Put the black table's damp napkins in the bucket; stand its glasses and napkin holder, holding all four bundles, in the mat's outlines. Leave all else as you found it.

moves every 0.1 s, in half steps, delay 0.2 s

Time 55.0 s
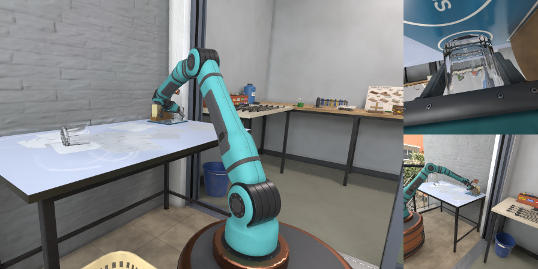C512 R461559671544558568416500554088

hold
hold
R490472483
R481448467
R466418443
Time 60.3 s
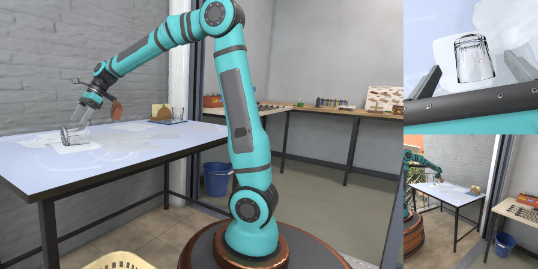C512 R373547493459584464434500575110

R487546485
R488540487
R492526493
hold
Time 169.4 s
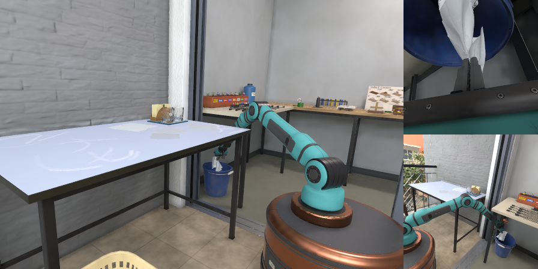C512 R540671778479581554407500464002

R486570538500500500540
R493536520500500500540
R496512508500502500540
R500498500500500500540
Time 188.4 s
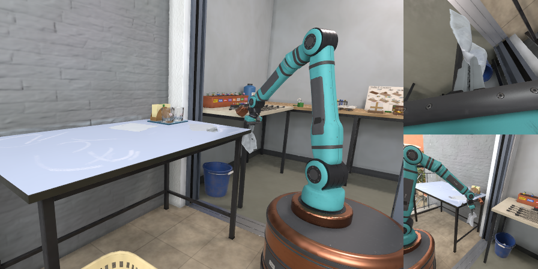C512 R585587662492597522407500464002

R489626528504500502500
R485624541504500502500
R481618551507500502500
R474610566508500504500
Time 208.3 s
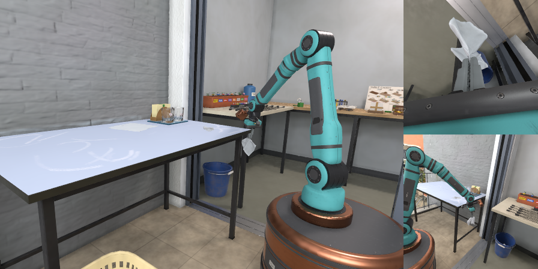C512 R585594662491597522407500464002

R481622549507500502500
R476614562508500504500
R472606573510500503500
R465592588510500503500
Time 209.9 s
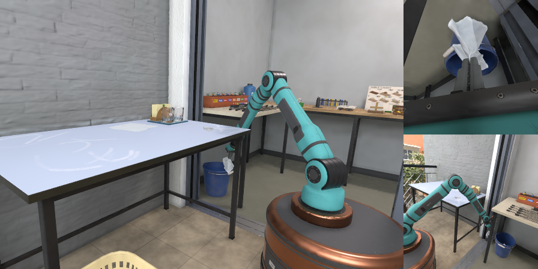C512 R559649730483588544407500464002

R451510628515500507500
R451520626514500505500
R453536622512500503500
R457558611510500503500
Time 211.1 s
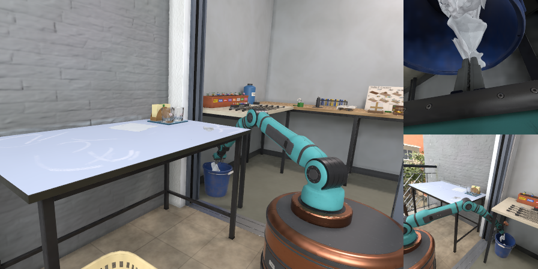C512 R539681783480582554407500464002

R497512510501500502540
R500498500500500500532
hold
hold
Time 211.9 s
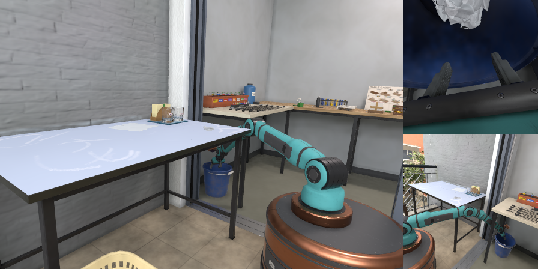C512 R537691788480582553407500464070

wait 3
R499492498
hold
hold
R502496499
hold
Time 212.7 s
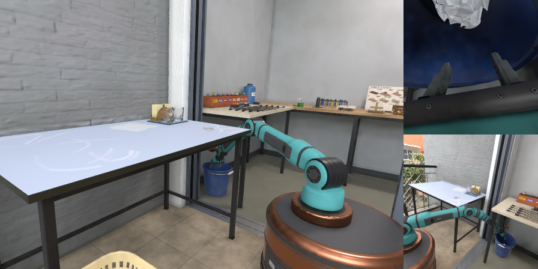C512 R537691788480582553407500464070

hold
R507474480
R515450459
R524420435
R529406421
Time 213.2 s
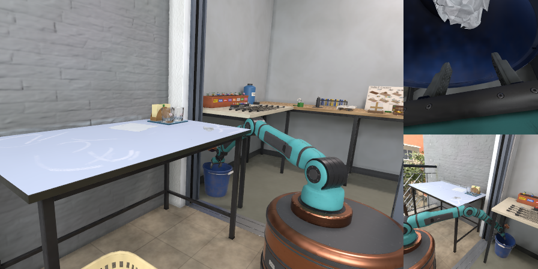C512 R537690786480582553407500464070

R534402411497500500500
R536402407
R538408400494500499500
R540418393493500498500
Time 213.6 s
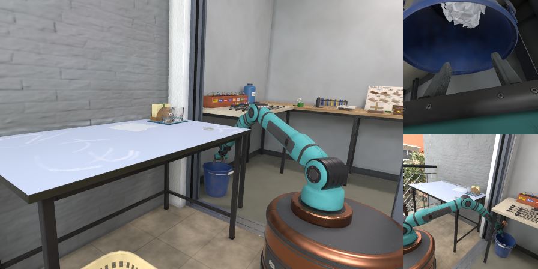C512 R542674772480582553407500464070

R543430386490500497500
R545442380489500496500
R547452376488500494500
R548456373488500494500
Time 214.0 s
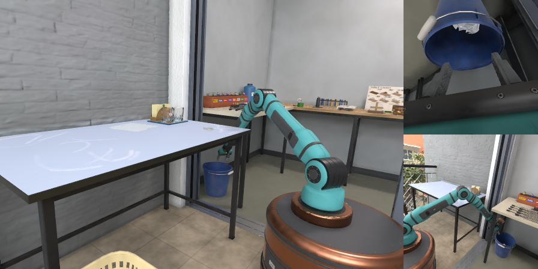C512 R550660754480584550407500464070

R549460372486500495500
R549460372486500495500
R549462372486500495500
R548460373486500495500
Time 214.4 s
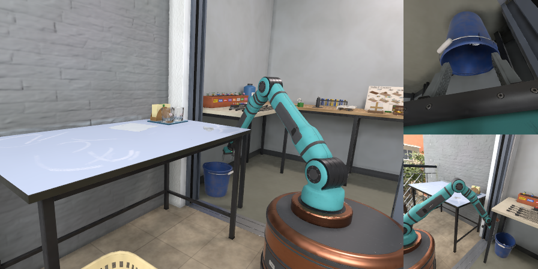C512 R559652729483588544407500464070

R548458373486500495500
R549456374486500495500
R549450374486500495500
R549444377486500495500
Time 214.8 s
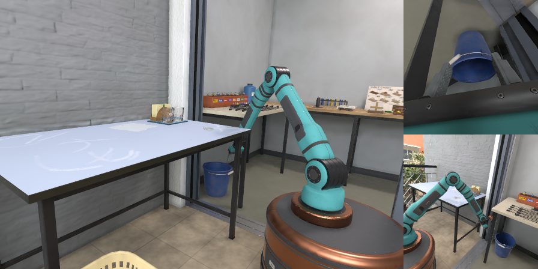C512 R568646707486592538407500464070

R547436381486500495500
R543428386489500496500
R540420393489500496500
R538410397489500496500
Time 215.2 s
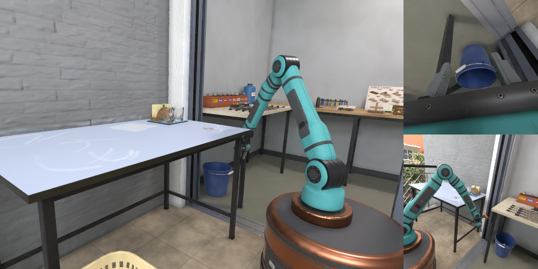C512 R575637688488594532407500464070

R536400407489500496500
R533392416
R528384427493500498500
R525378437
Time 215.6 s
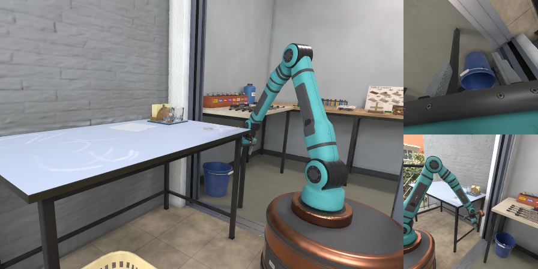C512 R582621671490596527407500464070

R519370449494502499500
R515366459496502498500
R511362472
R509362478
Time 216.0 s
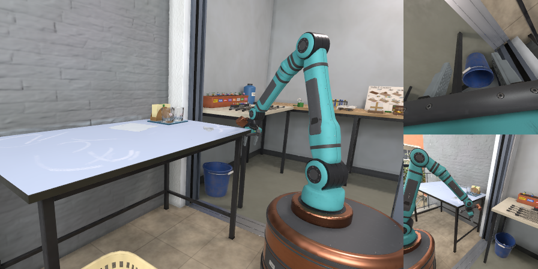C512 R586600660491597524407500464070

R505360484
R503362483
R492362479497500500500
R480368470497502500504
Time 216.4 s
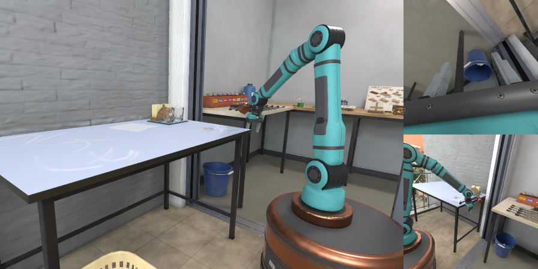C512 R587573656491597523407500464070

R458380459494504499500
R438398449494506499504
R413426440492506499500
R396454433492508499505
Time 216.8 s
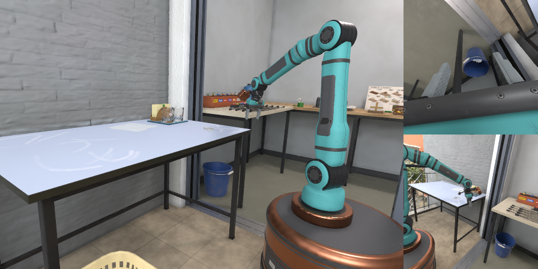C512 R583554651492597521406500466078

R386484430489508498500
R382504431489508498504
R382516431489508498500
R380520432489510498504
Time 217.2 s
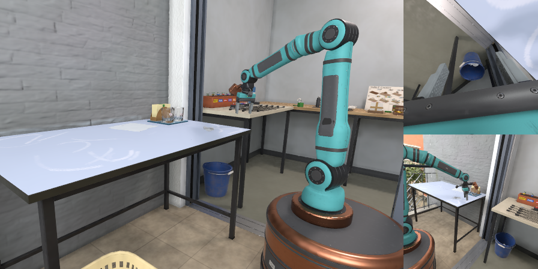C512 R565546639494599516405499470087

R382522431489510498500
R382524431489510498504
R382526431489508498500
R381524433492508499504
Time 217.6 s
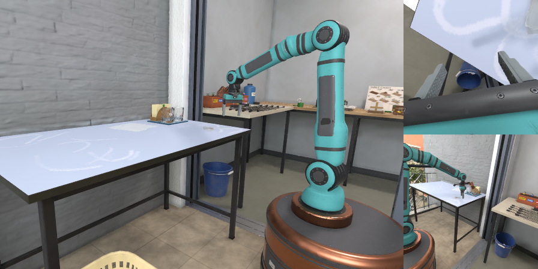C512 R544550627497599510403499476095

R383524432490508497500
R387522434490508497503
R401520444492508499500
R424516457493506500500
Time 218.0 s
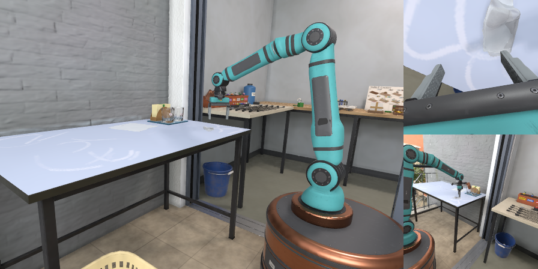C512 R523554615499600505402500481102

R455508473
hold
hold
hold
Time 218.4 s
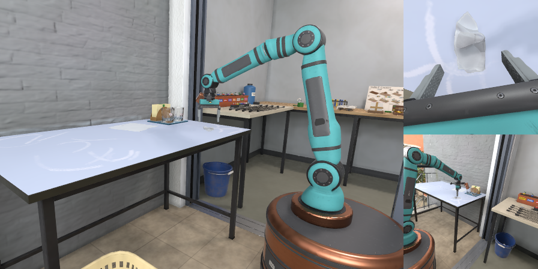C512 R510557608500600501401500484102

hold
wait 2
R502500499
hold
hold
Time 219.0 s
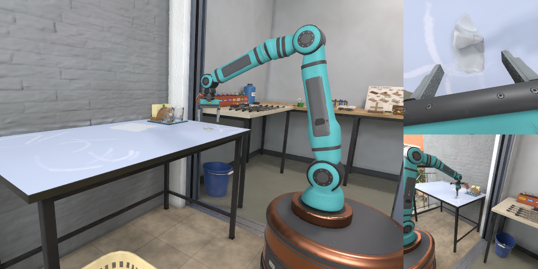C512 R510557608500600501401500484102

hold
R502514499
R503532500
R503546500499500498500
R503548500
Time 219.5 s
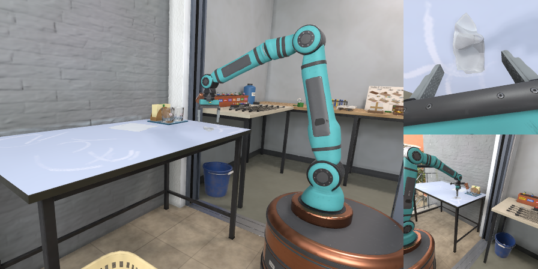C512 R510559608500600501401500484102

R503540498
R503530498
R502516499
hold
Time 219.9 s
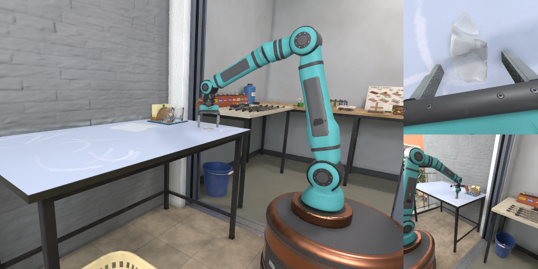C512 R510566608501600500401501484102

R502502499500502500460
R502502499500502500460
R502502499500500500460
R504502499499500498460
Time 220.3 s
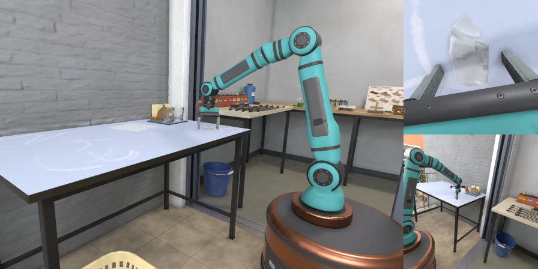C512 R510568608500600500401500484094

R502502499499500498490
R502502499500500500490
R502502499502500499490
R499502498502500499460
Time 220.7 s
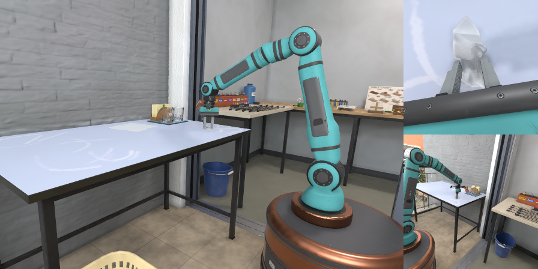C512 R510568608500600500401500484032

R502502499499500498490
R504502499499500498495
R504502499500500500495
R502502499502500499483
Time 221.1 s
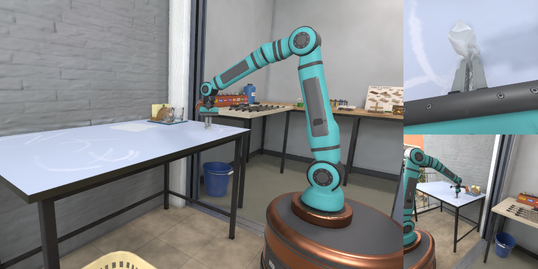C512 R510568608500600500401500484010

hold
hold
R502500499
R503492500
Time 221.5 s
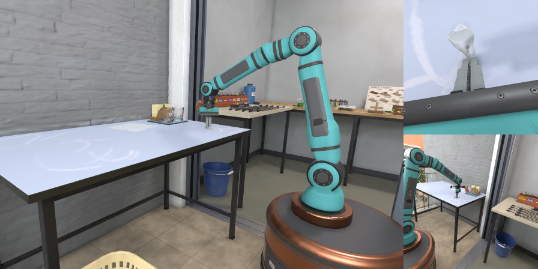C512 R510568608500600500401500484002

R506480501
R511452504
R519424509
R525396514
R531382519
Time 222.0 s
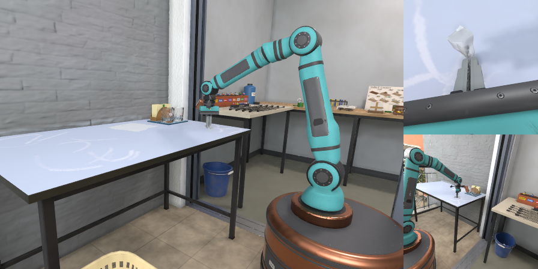C512 R511565609501600500401501484002

R533374521
R533376521
R526392515
R523416511
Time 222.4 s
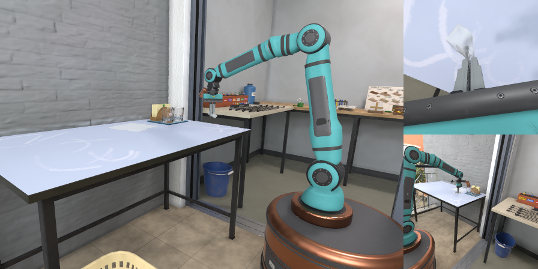C512 R516546612500600500401500484002

R514452505
R507478502
hold
hold
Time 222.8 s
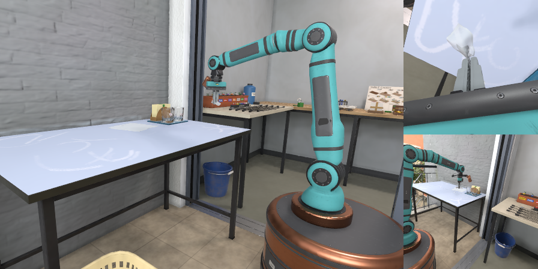C512 R520530614500600500401500484002

hold
R525496514501498502500
R551496532505496504500
R580494555508494504500
